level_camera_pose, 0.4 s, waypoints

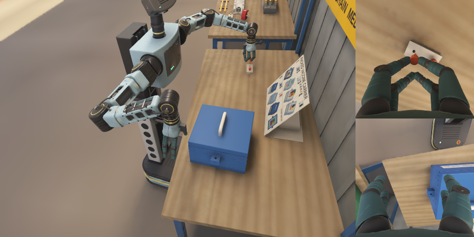R -80 728 599, 0 100 0, 37 0 93, 112, tips 19 -66 131, 19 66 131, -19 66 131, -19 -66 131. L 419 913 1483, 0 100 0, 22 0 -98, 10, tips 19 12 129, 19 -14 131, -19 -4 130, -19 4 130. Base. Camera 991, -7 70 71, 100 10 0
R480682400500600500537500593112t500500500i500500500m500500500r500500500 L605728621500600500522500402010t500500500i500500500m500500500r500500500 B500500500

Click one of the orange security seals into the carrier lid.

L599709606500600500496500400000t500469479i500545463m500540461r500460461
